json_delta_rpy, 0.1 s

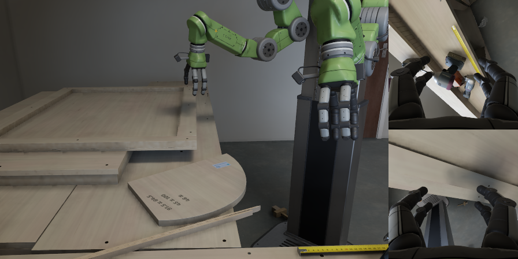R 373 -380 1083, -9 -21 -97, -46 -86 22, 95, tips 18 -57 147, 18 54 147, -18 54 147, -18 -54 147. L 700 334 1122, 25 25 -93, -94 -15 -29, 94, tips 18 57 147, 18 -53 147, -18 -53 147, -18 53 147. Camera 1357 557 1341, -69 -66 -31, -69 73 -2

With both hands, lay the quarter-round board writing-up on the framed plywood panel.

{"right": {"position": {"x": 6.2, "y": 14.6, "z": -3.3}, "rotation": {"roll": -3.7, "pitch": 1.0, "yaw": 3.2}, "grip": 0.62, "thumb": {"thumb_x": 0.0, "thumb_y": 3.3, "thumb_z": 0.2}, "index": {"index_x": 0.0, "index_y": -2.6, "index_z": 0.2}, "middle": {"middle_x": 0.0, "middle_y": -2.5, "middle_z": 0.2}, "ring": {"ring_x": 0.0, "ring_y": 2.6, "ring_z": 0.2}}, "left": {"position": {"x": 1.7, "y": -7.8, "z": -1.9}, "rotation": {"roll": 6.4, "pitch": -1.5, "yaw": -5.8}, "grip": 0.62, "thumb": {"thumb_x": 0.0, "thumb_y": -3.6, "thumb_z": 0.0}, "index": {"index_x": 0.0, "index_y": 3.7, "index_z": 0.0}, "middle": {"middle_x": 0.0, "middle_y": 3.7, "middle_z": 0.0}, "ring": {"ring_x": 0.0, "ring_y": -3.7, "ring_z": 0.0}}}
